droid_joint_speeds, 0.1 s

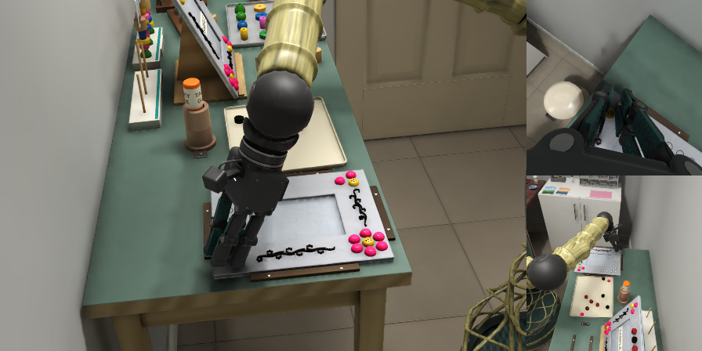R joints 112 2 80 99 88 66 -116, 646 324 860, 34 24 -91, 59 -81 0, 15. Torso joints 422. Camera 409 1018 1510, 20 -79 -58, -98 -20 -6

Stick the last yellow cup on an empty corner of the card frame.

[-0.01, 0.00, -0.01, 0.00, -0.01, -0.01, 0.00, 0.88, 0.000]
